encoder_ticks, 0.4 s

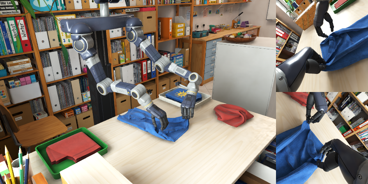R joints -34 26 30 72 2 -59 -25, 584 -55 66, 0 0 -100, 90 44 0, 30, tips 15 25 124, 21 69 125, 4 69 125, -13 70 121, -28 72 109. L joints 12 53 -34 32 64 -69 -78, 636 115 75, -1 0 -100, -28 96 0, 0, tips 15 -39 125, 22 -52 126, 3 -50 125, -13 -47 121, -28 -49 109. Torso joints 633. Base. Camera 1299 -831 717, -70 61 -38, 67 74 -5
1666,2341,2394,2871,2069,1374,1762,30,15,25,124,21,69,125,4,69,125,-13,70,121,-28,72,109,2182,2654,1657,2415,2774,1258,1166,0,15,-39,125,22,-52,126,3,-50,125,-13,-47,121,-28,-49,109,633,0,0,2048

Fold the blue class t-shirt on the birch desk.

1668,2337,2394,2858,2073,1390,1759,30,15,25,124,21,68,125,4,69,125,-13,70,121,-28,72,109,2182,2655,1658,2413,2774,1259,1165,0,20,-76,107,19,-30,116,5,-41,120,-12,-47,121,-28,-49,109,633,0,0,2048
